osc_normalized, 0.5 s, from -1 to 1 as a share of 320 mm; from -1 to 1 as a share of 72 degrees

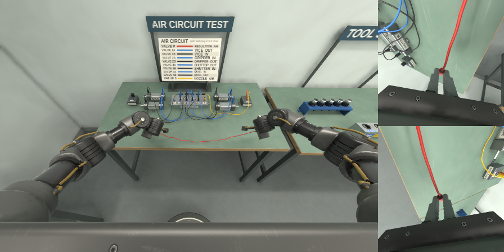R 623 -426 98, 43 -35 -83, 90 23 37, 12. L 635 264 103, 50 47 -73, -86 33 -38, 12. Base. Head 0 52. Camera 125 0 774, 62 0 -78, 0 -100 0

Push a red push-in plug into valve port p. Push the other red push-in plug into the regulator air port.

[0.035, 0.472, 0.131, 0.388, -0.035, -0.100, 1.00, 0.066, 0.229, 0.132, -0.373, -0.099, 0.145, 0.99, 0.000, 0.000, 0.000, 0.000, 0.000]
